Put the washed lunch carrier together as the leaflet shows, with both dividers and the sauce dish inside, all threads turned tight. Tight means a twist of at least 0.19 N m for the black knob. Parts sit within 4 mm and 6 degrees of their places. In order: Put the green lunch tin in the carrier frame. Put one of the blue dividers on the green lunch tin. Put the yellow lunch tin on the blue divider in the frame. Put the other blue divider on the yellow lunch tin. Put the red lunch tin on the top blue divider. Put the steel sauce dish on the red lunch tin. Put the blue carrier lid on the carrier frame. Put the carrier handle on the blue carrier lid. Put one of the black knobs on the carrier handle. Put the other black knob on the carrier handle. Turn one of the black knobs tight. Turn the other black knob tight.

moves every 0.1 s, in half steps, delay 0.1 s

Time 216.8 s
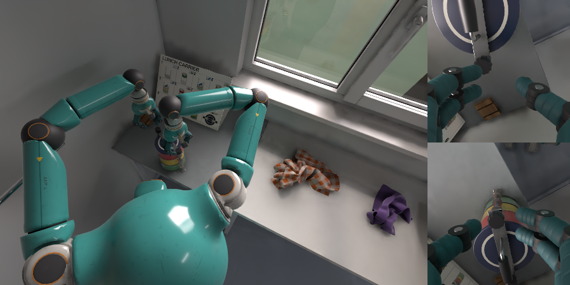C558 R471680356500600500418500443035t500473646i512525647m488525646e540636381 L433681387500600499418500442034t500526645i512475647m488475646e386620329

R506486471 L474484486
R504494486 L487496494
R501498496
L500500500
hold
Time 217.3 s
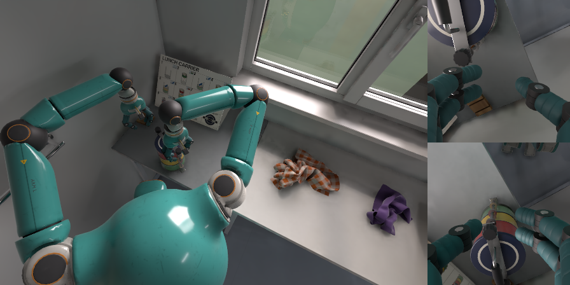C558 R472678350500600500418500443034t500474646i512525647m488525646e539634381 L428679385500600499418500442034t500526645i512475647m488475646e382619327

hold
hold
hold
hold
hold
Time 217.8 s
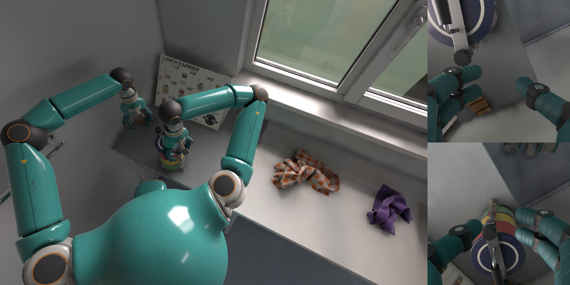C558 R472678350500600500418500443034t500474646i512525647m488525646e539634381 L428679385500600499418500442034t500526645i512475647m488475646e382619327

hold
hold
hold
hold
hold
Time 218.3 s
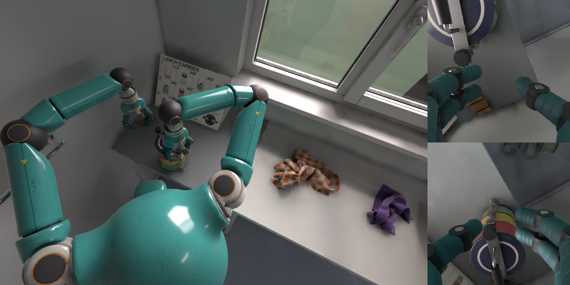C558 R472678350500600500418500443034t500474646i512525647m488525646e539634381 L428679385500600499418500442034t500526645i512475647m488475646e382619327

done
